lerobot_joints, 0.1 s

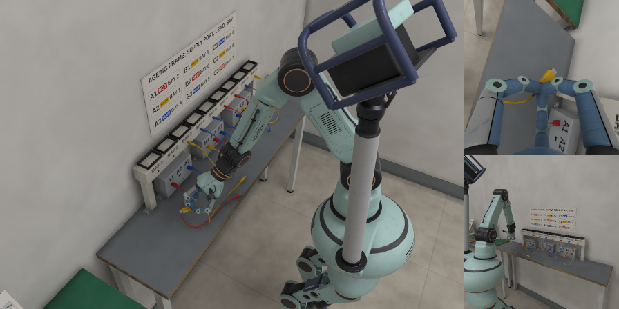R joints -19 23 129 -56 -26 84, 434 265 134, 39 56 -73, 92 -20 34, 0, tips 0 -9 133, 5 3 131, -8 6 133. Torso joints 278. Base. Camera -101 924 1178, 36 -63 -69, -87 -49 0
{"j1.pos": -19.2, "j2.pos": 23.3, "j3.pos": 128.6, "j4.pos": -55.9, "j5.pos": -26.5, "j6.pos": 83.8, "grip.pos": 0, "thumb_x.pos": 0.0, "thumb_y.pos": -9.2, "thumb_z.pos": 132.6, "index_x.pos": 4.7, "index_y.pos": 2.8, "index_z.pos": 130.9, "middle_x.pos": -8.1, "middle_y.pos": 5.6, "middle_z.pos": 132.8, "t1.pos": 278.4, "forward.pos": 0.0, "left.pos": 0.0, "turn_left.pos": 0.0}

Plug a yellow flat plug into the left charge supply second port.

{"j1.pos": -17.4, "j2.pos": 23.1, "j3.pos": 131.9, "j4.pos": -31.8, "j5.pos": -28.5, "j6.pos": 71.3, "grip.pos": 1, "thumb_x.pos": 0.0, "thumb_y.pos": 4.8, "thumb_z.pos": 121.6, "index_x.pos": -10.3, "index_y.pos": -6.2, "index_z.pos": 116.9, "middle_x.pos": 9.9, "middle_y.pos": -5.4, "middle_z.pos": 115.8, "t1.pos": 278.4, "forward.pos": 0.0, "left.pos": 0.0, "turn_left.pos": 0.0}
